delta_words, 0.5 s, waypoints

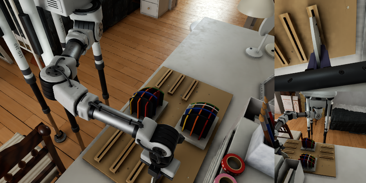R 71 690 264, 0 100 0, 83 0 -55, 4. Base. Camera 773, 0 73 68, 100 -1 0

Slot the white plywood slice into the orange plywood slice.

R up 27 tipaway 0 close 4 B500500500
